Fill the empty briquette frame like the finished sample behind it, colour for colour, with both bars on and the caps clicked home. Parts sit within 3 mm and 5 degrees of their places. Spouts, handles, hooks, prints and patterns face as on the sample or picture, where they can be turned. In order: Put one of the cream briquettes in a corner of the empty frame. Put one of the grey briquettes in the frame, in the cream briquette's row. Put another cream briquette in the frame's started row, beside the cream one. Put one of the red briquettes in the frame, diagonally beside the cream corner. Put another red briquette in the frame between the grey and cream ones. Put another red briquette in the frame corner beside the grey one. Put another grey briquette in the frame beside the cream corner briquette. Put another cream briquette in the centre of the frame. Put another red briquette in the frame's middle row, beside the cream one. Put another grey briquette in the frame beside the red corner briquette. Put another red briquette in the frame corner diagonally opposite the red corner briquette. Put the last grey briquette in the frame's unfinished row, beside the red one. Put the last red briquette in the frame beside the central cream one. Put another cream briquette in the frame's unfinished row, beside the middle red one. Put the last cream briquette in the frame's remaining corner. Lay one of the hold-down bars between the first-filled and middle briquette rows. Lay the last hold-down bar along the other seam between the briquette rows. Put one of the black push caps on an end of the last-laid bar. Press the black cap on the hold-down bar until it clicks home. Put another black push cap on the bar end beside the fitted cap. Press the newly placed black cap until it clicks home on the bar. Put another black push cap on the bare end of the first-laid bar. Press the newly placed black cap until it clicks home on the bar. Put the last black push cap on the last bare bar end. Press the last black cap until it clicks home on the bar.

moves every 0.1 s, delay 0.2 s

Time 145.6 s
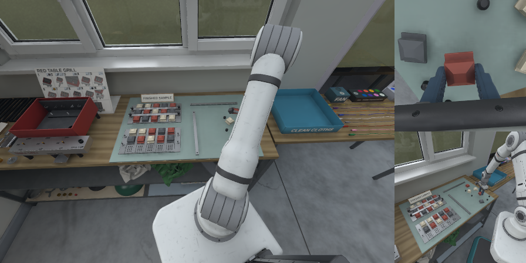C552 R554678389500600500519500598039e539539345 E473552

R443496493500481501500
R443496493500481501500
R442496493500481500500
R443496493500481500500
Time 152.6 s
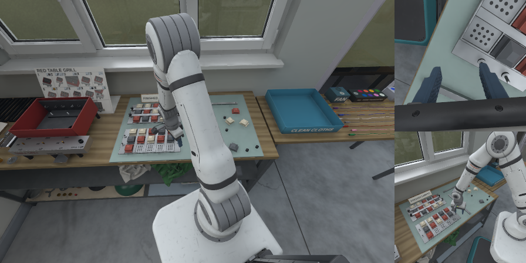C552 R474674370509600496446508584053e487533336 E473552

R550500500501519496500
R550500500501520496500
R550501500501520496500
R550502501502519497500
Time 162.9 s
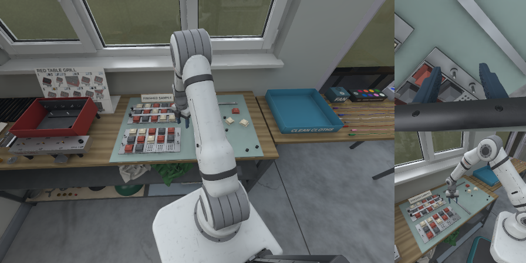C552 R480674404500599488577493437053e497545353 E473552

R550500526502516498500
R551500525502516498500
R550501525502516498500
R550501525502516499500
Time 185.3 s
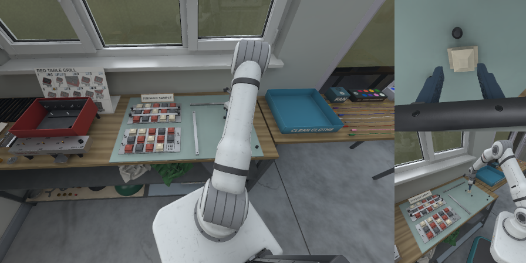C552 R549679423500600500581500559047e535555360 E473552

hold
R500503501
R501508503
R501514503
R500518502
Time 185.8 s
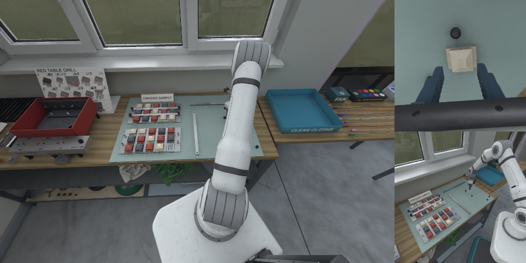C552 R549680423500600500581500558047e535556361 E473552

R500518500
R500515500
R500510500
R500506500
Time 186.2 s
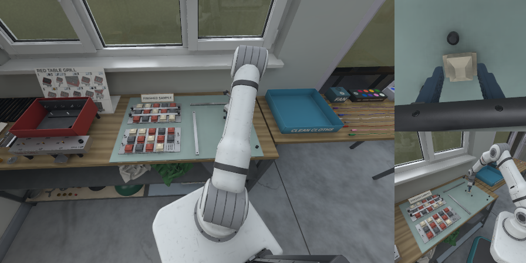C552 R549687424500600500581500558047e536560363 E473552

hold
hold
R500500500500499500480
hold
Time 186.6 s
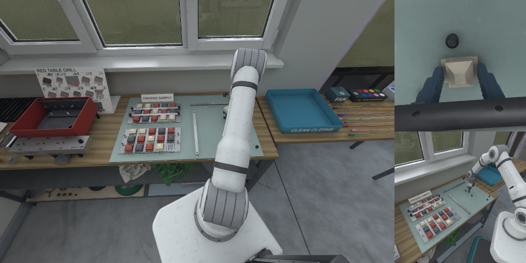C552 R549689424500600500581500558047e536562364 E473552

hold
hold
hold
hold
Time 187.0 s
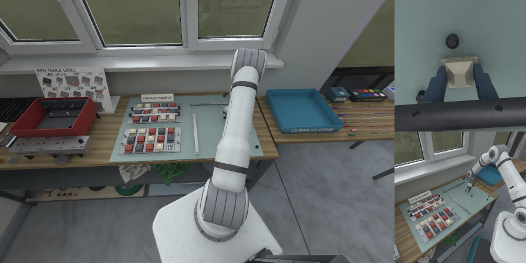C552 R549689424500600500581500559036e536562364 E473552

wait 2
R500495499
R499488499
R495477497501499500500
R488471494500497500500
R474473486500492500500
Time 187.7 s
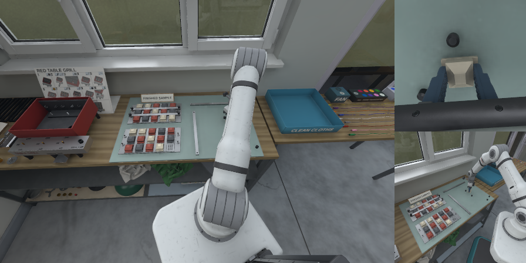C552 R549686424500600500581500559035e535558362 E473552

R461481479500488500500
R452488474500485500500
R450493473500485500500
R451495473500485500500
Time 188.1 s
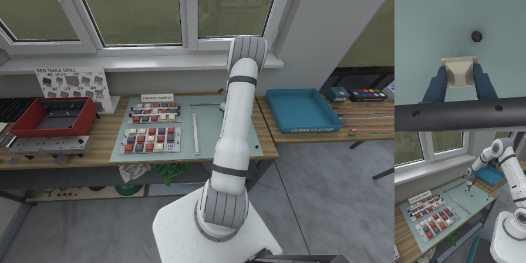C552 R537677417500600501573499569035e527547356 E473552

R451496473499485500500
R451496472499484501500
R450497472500484501500
R451497473500485501500
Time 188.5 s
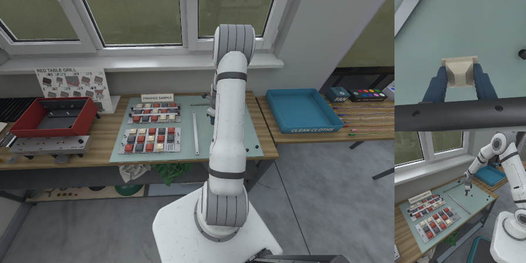C552 R517675406501600500556499583035e515540351 E473552

R450498473500485500500
R451499473500485500500
R451501473500485500500
R451502473499485501500
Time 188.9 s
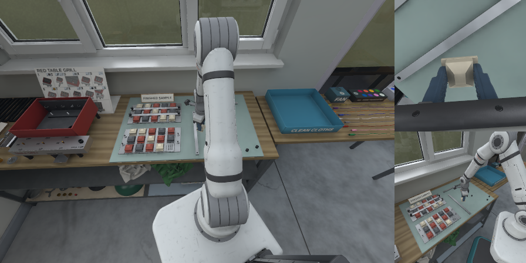C552 R496674394500600501536499593035e503536345 E473552

R450504473499485501500
R451505473500485501500
R452506474500485500500
R457506476500487500500
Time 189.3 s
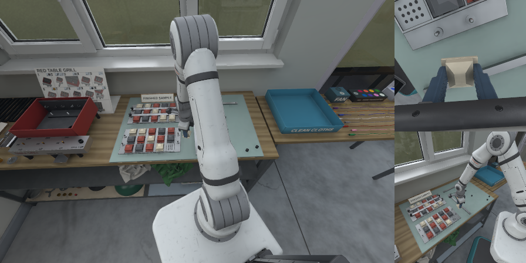C552 R476676383500600500515500599035e490535341 E473552

R464505480500489501500
R475503486500492501500
R485502492500495501500
R493501497
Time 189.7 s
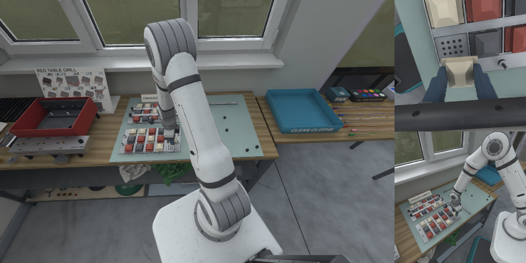C552 R459678373500600501498499600035e480536337 E473552

hold
hold
hold
R500503500
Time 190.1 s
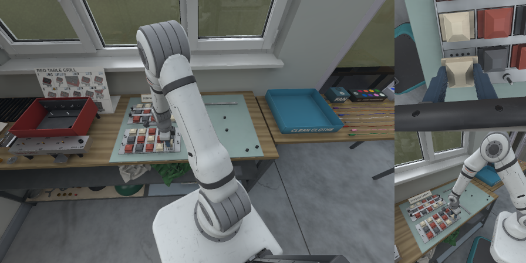C552 R456678372499600501495499600035e479537337 E473552

R500508500500500499500
R500514500
R500518500
R500517500
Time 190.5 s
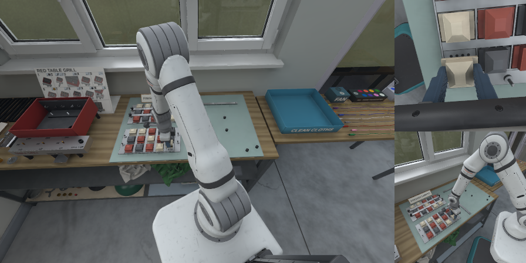C552 R456682372500600501495499600035e478539339 E473552

R500513500
R500508500
R500505500
R500502500
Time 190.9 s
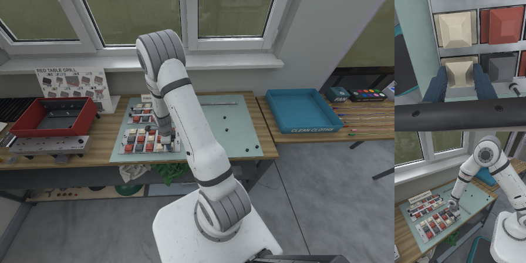C552 R456687372500600501495499600035e476542342 E473552

R501501500500500500510
R501500500500500500508
hold
hold
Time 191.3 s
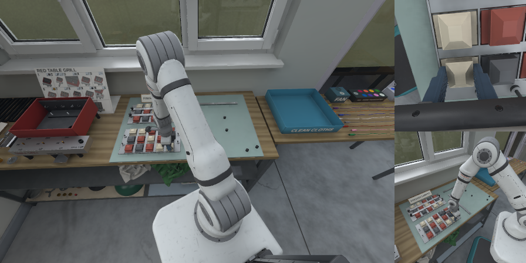C552 R457688372500600501495499600043e475544343 E473552

hold
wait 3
R500494500
R501488501
R507479507500500499500
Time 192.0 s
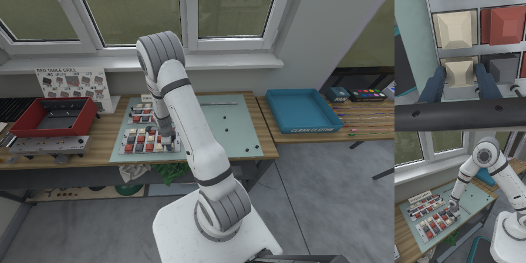C552 R457687372500600501495499600043e476543342 E473552

R515475516500500497500
R525475528500500494500
R533480537500500491500
R538485542500500490500
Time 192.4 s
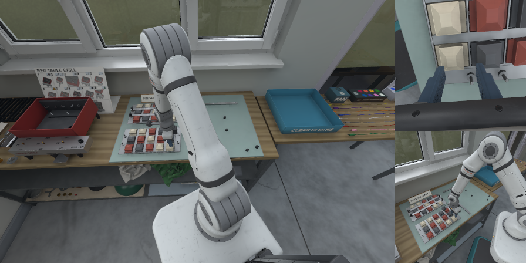C552 R462678379504600501495499600043e481538340 E473552

R539488543500500490489
R539489543501500491500
R539488543501500491500
R540489543501500490500
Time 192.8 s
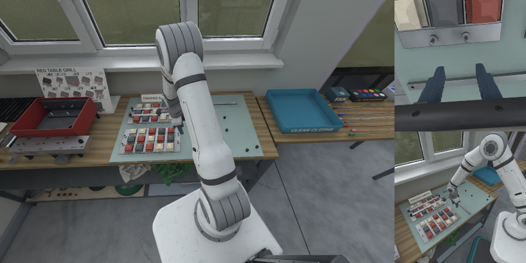C552 R478673396517599501495500600042e488540345 E473552

R539489544501500490500
R539490544500500490500
R539490544500500490500
R539491543501500490500
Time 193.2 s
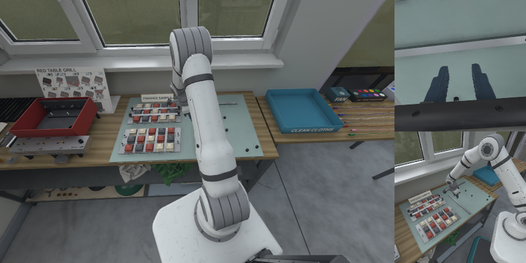C552 R492668412529596501495500600032e493543350 E473552

R539492543501500490500
R540493544501500490500
R540494544501500490500
R539495544501499490500
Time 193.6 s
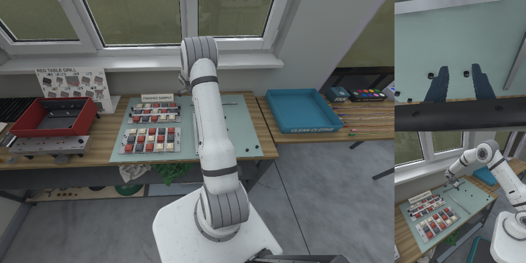C552 R508665430541591501495501600032e498551358 E473552

R539496544501499490500
R539498544501500490500
R539499543501500490500
R534500538501500491500
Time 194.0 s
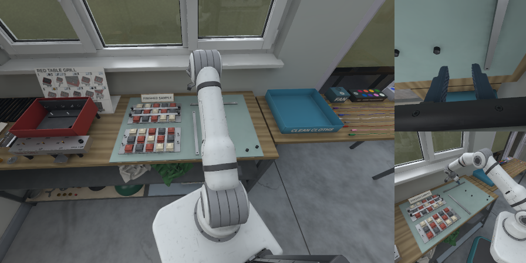C552 R526663450555584502495501600032e505568369 E473552

R528500533501499493500
R519500523501499495500
R512500514501500497500
R505499506500500498500
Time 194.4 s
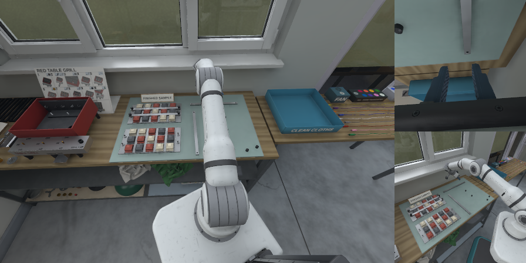C552 R537662463562578503495500600032e508582374 E473552

hold
hold
hold
R496502500
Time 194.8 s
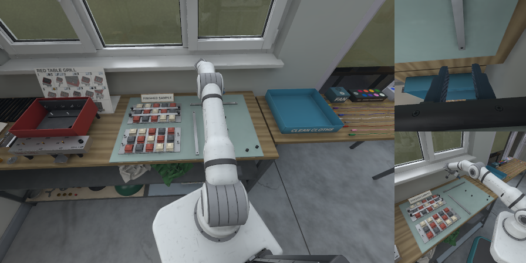C552 R539662465564577503495501600032e509589376 E473552

R491506501
R487516501
R487527501
R491534500501500500500
